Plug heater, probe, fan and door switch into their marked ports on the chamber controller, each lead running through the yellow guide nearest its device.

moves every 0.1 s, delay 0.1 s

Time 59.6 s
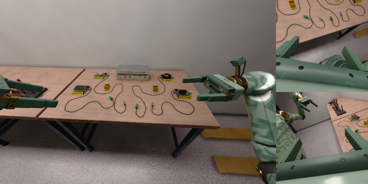C542 R546554314400508501502515599110e609595258 L430552301541573554582497443110e367565244

hold
R500496499e506493497 L500497499e498494496
R500489499e515479493 L500489499e496483491
R500480498e520465491 L500480498e495472488
R501474498e519459492 L500474498e495465488
R500473499e515460494 L500473499e496465490
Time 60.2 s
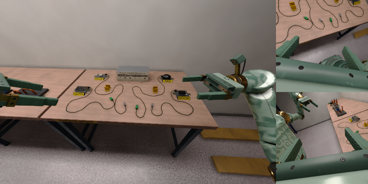C542 R546553315400508501502515599110e614592257 L430551302541573554582497443110e365563243

R500475501e511463495 L500475500e497467491
R500477501e509465495 L500477501e498470492
R500480500e508467494 L500480501e499475493
R500487500e507471493 L500487500e500482494
Re506483495 L501495500
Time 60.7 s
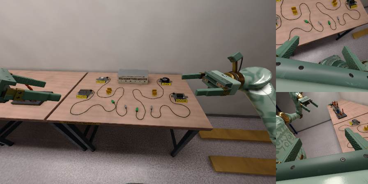C542 R546553319400508501502515599110e620584258 L430551306541573554582497443110e364558242

hold
R500500501 L500500501
hold
hold
hold
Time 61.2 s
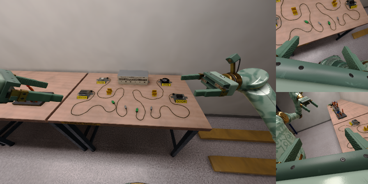C542 R546554320400508501502515599110e621581257 L430552306541573554582497443110e364557241

B503499497
B507497494
B511495490
B515493487
B519491484
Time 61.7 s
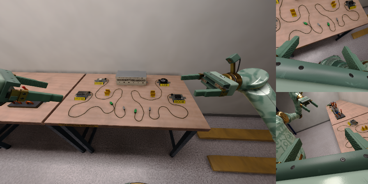C542 R546554320400508501502515599110e621582257 L430552306541573554582497443110e364557240

B522490481
B524489478
B527487475
B530486473
B532485472
